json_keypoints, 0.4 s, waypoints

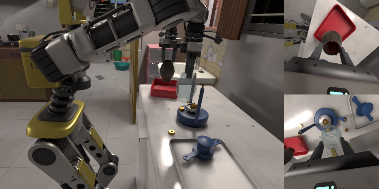R 468 -20 224, -1 0 -100, -18 -98 1, 54. L 452 300 201, 0 -1 -100, 96 27 0, 53. Base. Camera 239 -681 412, 7 92 -40, 100 -6 5
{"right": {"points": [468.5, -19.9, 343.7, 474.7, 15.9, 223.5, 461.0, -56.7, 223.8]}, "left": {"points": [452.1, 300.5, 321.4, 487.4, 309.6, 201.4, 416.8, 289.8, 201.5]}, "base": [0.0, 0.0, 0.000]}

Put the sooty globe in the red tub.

{"right": {"points": [521.3, -5.6, 342.1, 526.3, 28.5, 222.1, 515.6, -39.3, 222.0]}, "left": {"points": [452.1, 320.3, 254.6, 485.0, 328.9, 134.6, 419.7, 310.4, 134.6]}}
